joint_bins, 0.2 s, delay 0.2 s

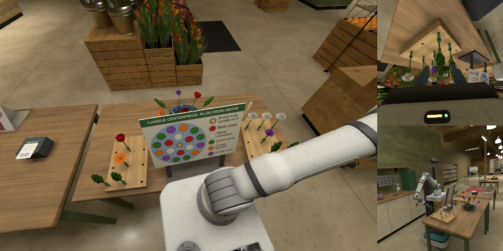R joints 90 49 91 34 76 -150, 180 -493 197, 54 46 -70, -65 76 0, 54. Torso joints 608. Base. Head -14 54. Camera -5 133 830, 57 -14 -81, -24 -97 0

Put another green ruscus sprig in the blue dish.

124 131 134 132 119 125 118 128 128 128 128 128 128
